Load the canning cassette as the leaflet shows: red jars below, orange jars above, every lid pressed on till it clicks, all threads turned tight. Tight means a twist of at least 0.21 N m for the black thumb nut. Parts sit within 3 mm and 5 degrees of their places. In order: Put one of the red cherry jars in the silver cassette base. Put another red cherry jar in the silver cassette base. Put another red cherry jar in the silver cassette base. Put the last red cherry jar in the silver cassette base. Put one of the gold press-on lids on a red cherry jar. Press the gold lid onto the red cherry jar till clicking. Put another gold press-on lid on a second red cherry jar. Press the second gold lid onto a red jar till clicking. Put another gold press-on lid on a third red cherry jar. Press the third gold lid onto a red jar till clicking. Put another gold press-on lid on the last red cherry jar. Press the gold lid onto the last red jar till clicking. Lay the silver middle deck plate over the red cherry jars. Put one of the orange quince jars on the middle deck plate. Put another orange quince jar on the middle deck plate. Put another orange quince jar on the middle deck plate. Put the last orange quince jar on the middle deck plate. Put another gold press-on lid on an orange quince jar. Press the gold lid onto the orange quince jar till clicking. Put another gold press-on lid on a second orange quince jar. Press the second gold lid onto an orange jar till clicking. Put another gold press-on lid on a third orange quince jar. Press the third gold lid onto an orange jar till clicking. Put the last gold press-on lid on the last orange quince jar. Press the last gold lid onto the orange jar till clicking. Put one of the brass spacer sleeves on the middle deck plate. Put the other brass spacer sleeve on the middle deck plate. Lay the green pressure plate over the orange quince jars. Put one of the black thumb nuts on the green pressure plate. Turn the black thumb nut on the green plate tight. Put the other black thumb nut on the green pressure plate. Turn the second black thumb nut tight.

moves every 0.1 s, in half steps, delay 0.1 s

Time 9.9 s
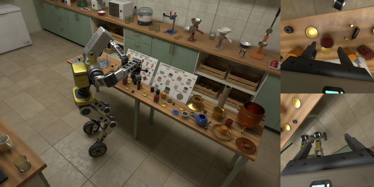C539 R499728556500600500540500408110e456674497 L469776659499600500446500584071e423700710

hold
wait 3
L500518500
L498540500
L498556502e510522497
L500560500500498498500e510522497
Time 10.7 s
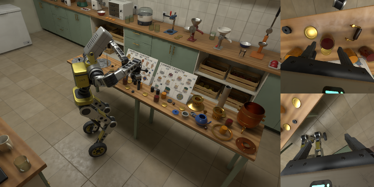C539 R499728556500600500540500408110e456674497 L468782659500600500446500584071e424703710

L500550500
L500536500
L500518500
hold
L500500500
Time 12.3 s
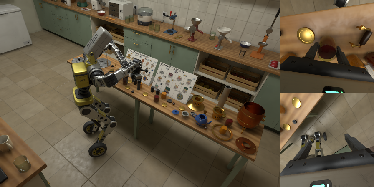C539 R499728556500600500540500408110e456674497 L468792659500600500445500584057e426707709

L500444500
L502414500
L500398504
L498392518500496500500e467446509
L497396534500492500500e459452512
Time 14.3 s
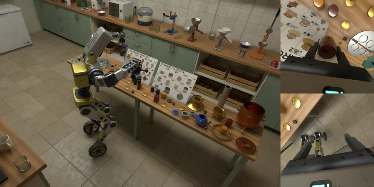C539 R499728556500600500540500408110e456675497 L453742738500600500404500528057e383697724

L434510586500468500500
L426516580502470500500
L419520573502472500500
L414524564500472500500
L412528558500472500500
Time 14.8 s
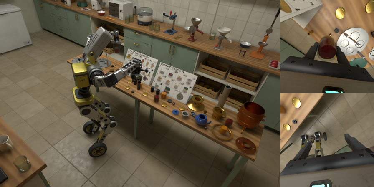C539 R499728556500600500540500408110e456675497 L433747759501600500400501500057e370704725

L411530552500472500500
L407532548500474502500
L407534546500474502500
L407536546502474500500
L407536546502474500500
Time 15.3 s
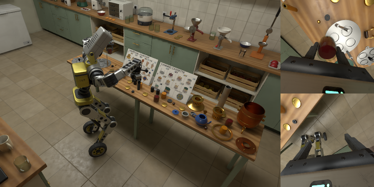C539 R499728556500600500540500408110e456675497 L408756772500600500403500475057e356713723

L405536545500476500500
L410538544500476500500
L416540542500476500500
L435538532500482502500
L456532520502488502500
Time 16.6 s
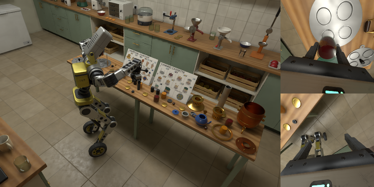C539 R499728556500600500540500408110e456675497 L383770784499600500412500453057e349718721

L499544492498500498500
L497564494
L498568498500500500500
L500554500
L500536500
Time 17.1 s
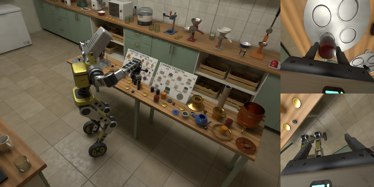C539 R499728556500600500540500408110e456675497 L383785783500600500412500453057e349718721

L500524500
L500522500500500500511
L500512500
hold
hold
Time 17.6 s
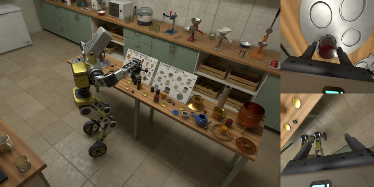C539 R499728556500600500540500408110e456675497 L383789783500600500412500453068e350718721

hold
hold
L500476500
L502450500
L500422500
L502406500
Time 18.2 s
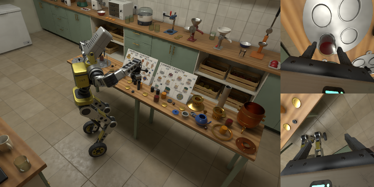C539 R499728556500600500540500408110e456675497 L383780783500600500412500453068e348718720

L508398497500502500500
L519398494500504500503
L535400491500506500500
L549406489500508502500
L564416484500512502500
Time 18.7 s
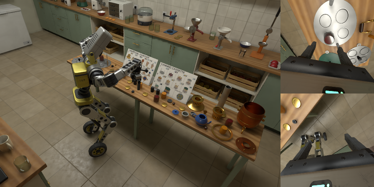C539 R499728556500600500540500408110e456675497 L390753782500600501410501457071e352715722

L572426481498514500500
L576430479498516500500
L578432479500516500500e551460509
L578434479500516500500
L574436481500514500500
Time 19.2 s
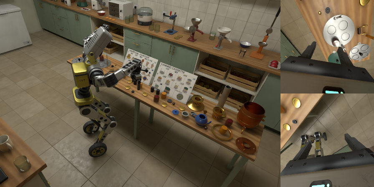C539 R499728556500600500540500408110e456674497 L410734776500600500405500470071e366705725

L560450483500512500500
L543464488500508500500
L521482494500504500500
L508494499
L500500500
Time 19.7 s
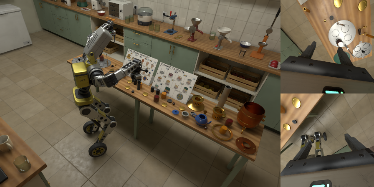C539 R499728556500600500540500408110e456674497 L419726773500600500403500476071e374700725

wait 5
L498500502
hold
hold
hold
B500500498
B500500492
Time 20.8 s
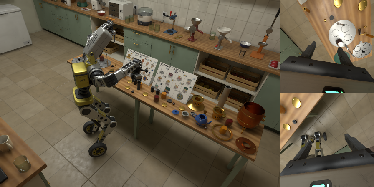C539 R499728556500600500540500408110e456674497 L419726774500600500403500476071e374700725

B500500482
B500500472
R500500498 L502500498 B500500463
B500500455
L502500498 B500500447
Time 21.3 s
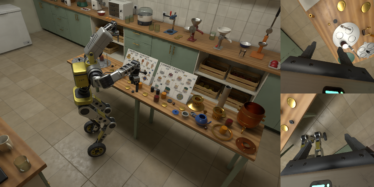C539 R494728546500600500531500405110e445675490 L436726770500600500401500486071e389700726

B500500440
L502500500500502500500 B500500433
R498500498 L502500500 B500500428
B500500424
B500500420
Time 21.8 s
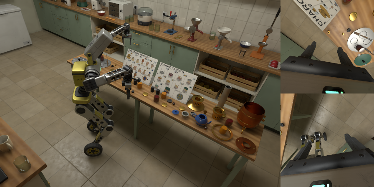C539 R479728522500600500508500400110e416675480 L476726754500600500401500511071e421700722

B500500418
B500500417
L500500498 B500500418
B500500419
B500500421
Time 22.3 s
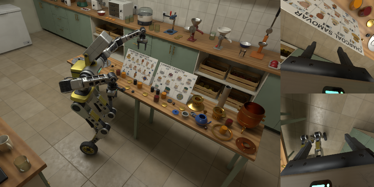C539 R452728498500600500477500403110e380675477 L520726720500600500408500540071e458700707

B500500424
B500500429
L500500502 B500500435
B500500442
B500500449
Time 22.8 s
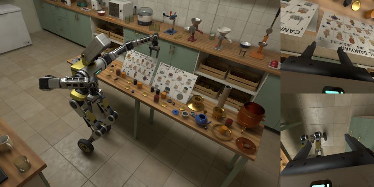C539 R424728485500600500452500412110e350675484 L548726681500600500422500563071e484700686

R502500500 L500500502 B500500457
B500500465
L500500502 B500500475
B500500484
R502500502 L498500504
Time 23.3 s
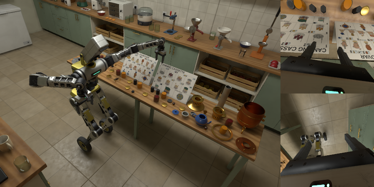C539 R409728482500600500441500419110e337675489 L558726660500600500431500573071e493700674

B503500499
L500500502500498500500 B509500501
B516500500
B523500500
B529500499
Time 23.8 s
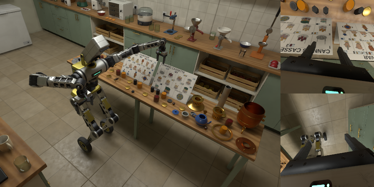C539 R412728479500600500441500420110e342674486 L561726657500600500431500572071e498700671

B535500499
B541500500
B547500500
B552500500
B556500500
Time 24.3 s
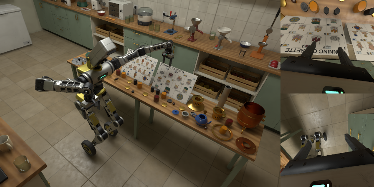C539 R429728466500600500440500420110e360674472 L579726644500600500431500572071e517700657

B560500500
B564500500
B567500500
B570500500
B572500500
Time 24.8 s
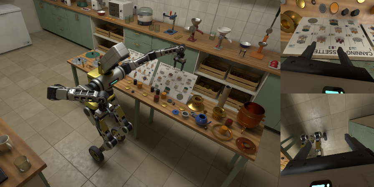C539 R457728446500600500440500420110e388675451 L606726624500600500431500572071e544700636

B573499500
B574499500
B575500499
B574500499
B573500500
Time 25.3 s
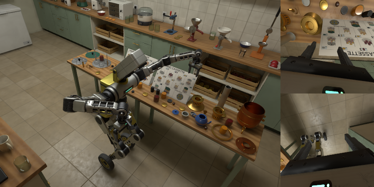C539 R488728422500600500440500420110e419674428 L637726600500600500431500573071e576700612

B571500500
B569500500
B566500500
B563500500
B560500500
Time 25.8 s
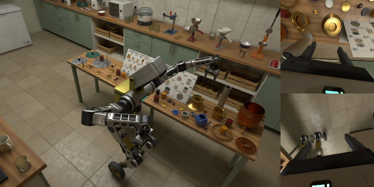C539 R518728400500600500440500420110e449674406 L667726577500600500431500573071e605700591

B555500500
B550500500
B545500500
B540500500
B533500500
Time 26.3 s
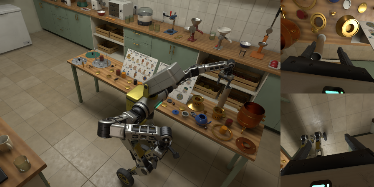C539 R540728384500600500440500420110e470674390 L689726561500600500431500573071e626700575

B527500500
B521500500
B514500500
B507500500
hold
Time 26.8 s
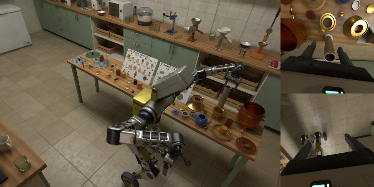C539 R549728377500600500440500420110e478674384 L699726554500600500431500573071e634700569

hold
hold
hold
L506500478
L510500453
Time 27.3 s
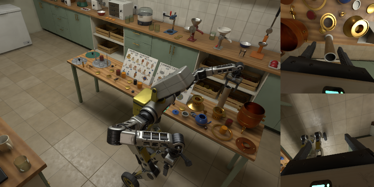C539 R549728377500600500440500420110e478674384 L699726554500600500431500572071e635700568

L517506427
L520514415
L522528412
L520542413
L519558423
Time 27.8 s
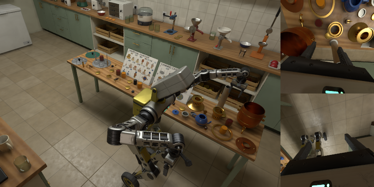C539 R549728377500600500440500420110e478674384 L704730533500600500431500573071e641699557

L516572433
L513582447
L510590459
L507594472
L504598482
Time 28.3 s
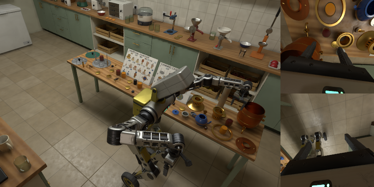C539 R549728377500600500440500420110e478674384 L707751518500600501431499572071e644706551

L503596492
L500592498
L500574500
L500552502
Re500500500 L500526502e500502500
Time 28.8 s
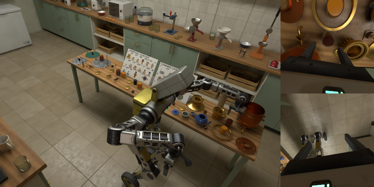C539 R549728377500600500440500420110e478675384 L707774517500600500431500572071e645714551

hold
hold
hold
hold
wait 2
L498518502
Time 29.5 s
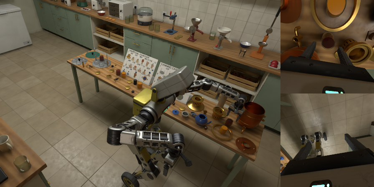C539 R549728377500600500440500420110e478675384 L707776517500600500431500573071e645714551

L496540504
L496556504
L500560502
L500552500
L500538500
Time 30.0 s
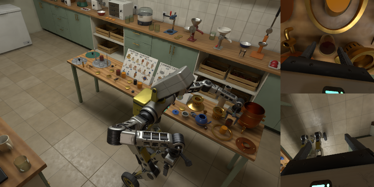C539 R549728377500600500440500420110e478675384 L707789518500600500431500572071e645719551

L500518500
hold
hold
L498500500500500500460
L500500500500500500460
L500500500500500500460
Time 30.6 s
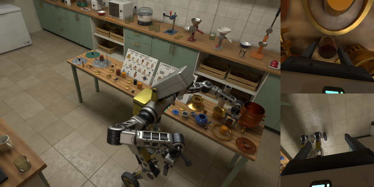C539 R549728377500600500440500420110e478675384 L707792518500600500431500573057e645720550

L500500500500500500490
L500500500498500500490
L500500500500500500490
hold
hold
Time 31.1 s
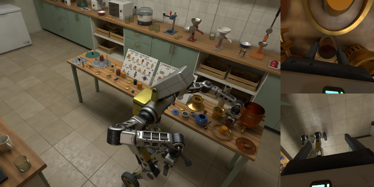C539 R549728377500600500440500420110e478674384 L707792518500600500431500573057e645720550

hold
hold
hold
L500474500
L500446500
L496416502
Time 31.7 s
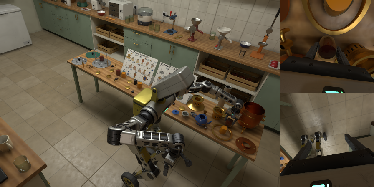C539 R549728377500600500440500420110e478675384 L707786518500600500431500572057e645718551

L485402509500498500500
L470400521500494500500
L453410532500490500500
L436428542500486500500
L423444549500484502500
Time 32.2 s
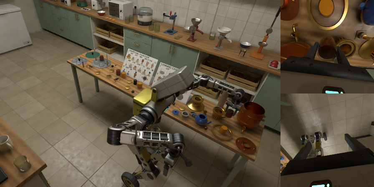C539 R549728377500600500440500420110e478674384 L697763524501600500426501568057e638711566

L417456555500484502500
L414460556500482502500
L418460561500482502500
L422460565500482502500
L425462571500482502500
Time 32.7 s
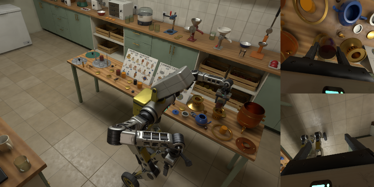C539 R549728377500600500440500420110e478674384 L676752540501600500417500555057e622714585

L431462574500482500500
L440464567500484500500e445528535
L448468559500486502500
L454472560500486502500e449508527
Re502496498 L451468570500484502500e435480532
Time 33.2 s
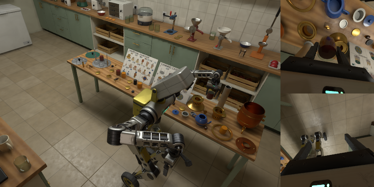C539 R549728377500600500440500420110e478675384 L660743557501600500409501542057e607719595

Re500500498 L446464579500484502500e423466533
Re498502500 L446460583500484500500e417464528
L448460584500482500500e420464521
L448462586500482500500e418460515
L452464582500484500500e423450507
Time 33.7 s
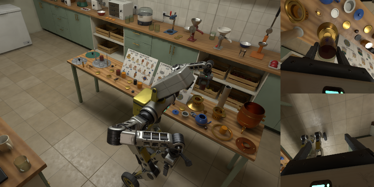C539 R549728377500600500440500420110e478675384 L646734579500600499404501528057e585710602

L462470565500488500500e438450500
L476478546502490500500e456464498
L488490523e478482498
L497496508e492494499
L500498500
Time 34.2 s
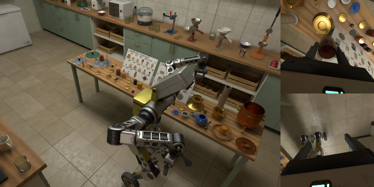C539 R549728377500600500440500420110e478675384 L640729590500600500402500521057e575702602

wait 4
L500498498
hold
hold
hold
B498500500
B492500500
B485500500
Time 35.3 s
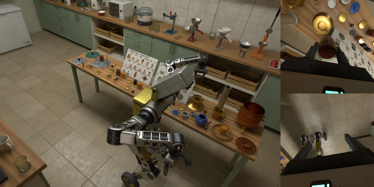C539 R549728377500600500440500420110e477675385 L640729590500600500402500521057e574702603

B477500500
B470500500
B463500500
B457500501
B451500501
